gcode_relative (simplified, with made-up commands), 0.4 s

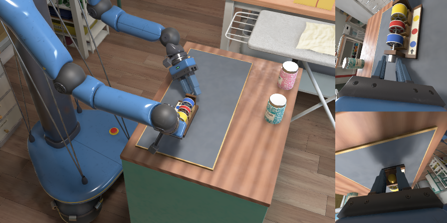R 548 -62 54, -14 48 -87, -98 -16 7, 30. L 517 132 56, 69 -39 -60, -69 -11 -72, 29. Base. Camera 974 -795 1069, -36 58 -73, 85 52 0

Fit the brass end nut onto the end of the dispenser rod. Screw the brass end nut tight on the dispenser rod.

T1 G91 G1 X1.5 Y0.9 Z0.4 A7.3 B-35.7 C-2.3 S30.1
T2 G91 G1 X-1.3 Y0.1 Z-1.7 A-6.4 B34.6 C-1.8 S29.0
